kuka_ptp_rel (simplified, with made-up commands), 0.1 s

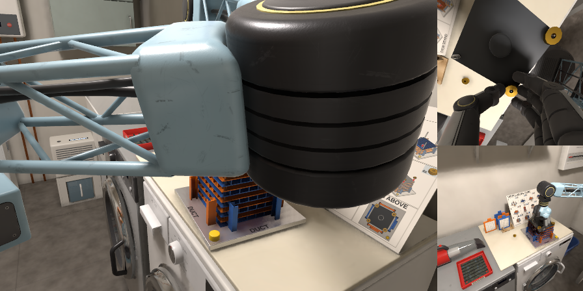R joints 69 85 105 125 -77 99 -128, 550 -87 177, -1 0 -100, -99 -11 1, 22, tips 0 -21 176, 30 13 177, 0 24 179, -30 14 178. Torso joints 526. Base. Camera 92 -519 402, 71 60 -36, 65 -76 3

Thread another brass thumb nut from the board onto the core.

PTP_REL {A1 0.32, A2 -0.77, A3 -0.41, A4 0.08, A5 0.45, A6 -0.97, A7 8.80}
GRIP(6.8)
